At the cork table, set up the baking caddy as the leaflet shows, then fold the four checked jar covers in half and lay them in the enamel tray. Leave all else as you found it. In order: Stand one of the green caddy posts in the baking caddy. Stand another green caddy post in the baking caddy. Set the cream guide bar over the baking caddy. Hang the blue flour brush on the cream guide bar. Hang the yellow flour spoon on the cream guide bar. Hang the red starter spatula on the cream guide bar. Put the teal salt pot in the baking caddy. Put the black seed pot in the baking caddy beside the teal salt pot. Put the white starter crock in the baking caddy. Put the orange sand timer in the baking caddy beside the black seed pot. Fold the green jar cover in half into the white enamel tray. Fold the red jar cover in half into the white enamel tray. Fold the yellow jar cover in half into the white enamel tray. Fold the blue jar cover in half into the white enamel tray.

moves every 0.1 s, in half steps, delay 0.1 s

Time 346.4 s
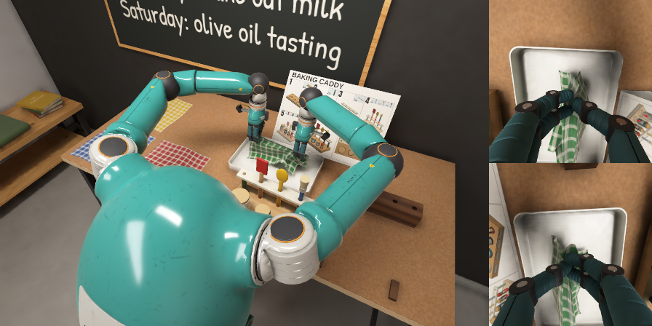C546 R552677438501600502454502411000t500493644i512501645m488502646e583622370 L513678461501600502547498588000t500510645i512496646m488497646e437619453

R502456506505502496500 L502456503505500496500
R506458511508502497500 L506456508506500495500
R509462518509500495500 L509460515509500495500m500521488
R513464523511500494500 L513464520511500494500
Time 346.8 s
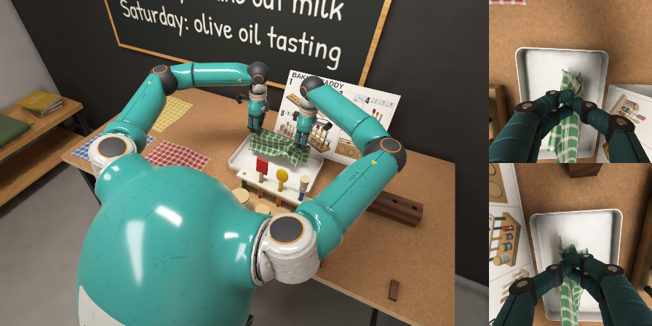C546 R553668440504600507453508412000t500493644i512501645m488502646e582617369 L514669462504600507546492588000t500509645i512496646m488497646e437614453

R514466525512500493500 L514468525512500493500
R515470526511500491500 L514470527512500493500
R518478529511500491500e494480502 L516478531512500493500
R521488534512500493500 L520488533512500493500
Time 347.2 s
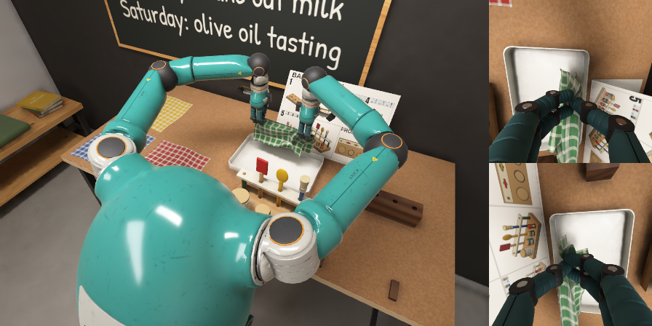C546 R556661445508599514454516413000t500493644i512501645m488502646e581615370 L516662467508599514546484587000t500509645i512496646m488497646e437612452

R523494536512500493500 L523494536512500493500
R519496531511500494500 L519496531511500494500
R512498521 L512498521
R506500511503500498500 L506498511503500498500
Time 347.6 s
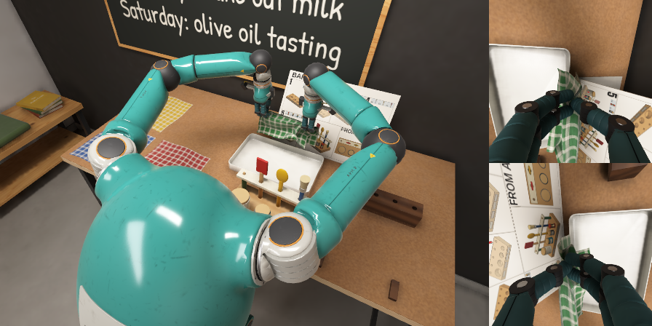C546 R561659453513596523455527415000t500494644i512501645m488502646e580613371 L521661475513596523545474585000t500509645i512496646m488497646e440612452

hold
hold
hold
hold
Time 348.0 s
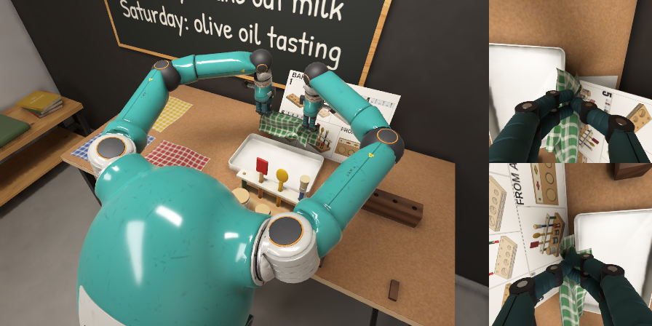C546 R561659454514596524455528415000t500494644i512501645m488502646e580613371 L522660476514596524544472585000t500509645i512496646m488497646e439612452

hold
hold
hold
hold
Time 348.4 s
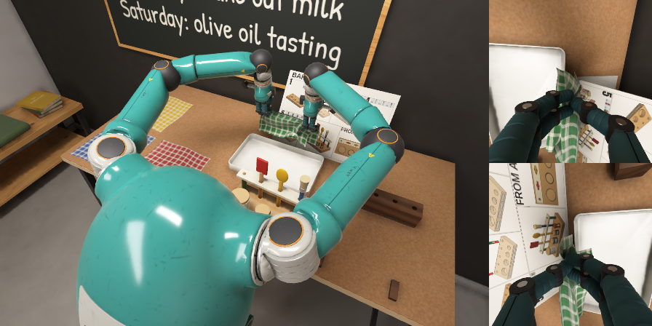C546 R561659454514596524455528415000t500494644i512501645m488502646e580613371 L522660476514596524544472585000t500509645i512496646m488497646e439612452

hold
hold
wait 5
R504502505502500499500 L502502506502500499500
R508502514503500498500 L507502512503500498500
